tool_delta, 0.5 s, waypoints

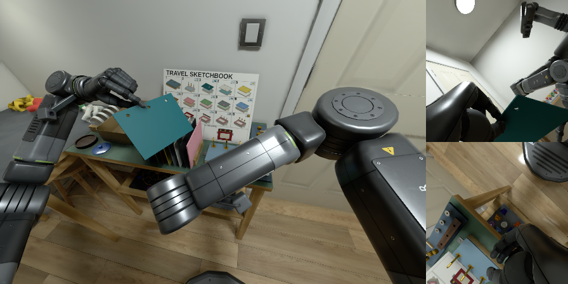R 14 360 256, 24 21 95, 15 96 -25, 13, tips 15 33 125, 21 61 125, 4 60 126, -13 61 122, -28 63 109. L -185 175 327, 85 52 -9, -48 83 29, 0, tips 15 -40 124, 17 -52 125, 6 -45 63, -10 -43 56, -22 -42 51. Base. Head 4 33. Camera 1259, -1 68 73, 100 1 0

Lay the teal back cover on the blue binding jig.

R469479486545455526500t500500500i500500500m500500500r500500500l500500500 L500500500500500500501t504487495i502513495m500500500r500500500l501501500 B500500500
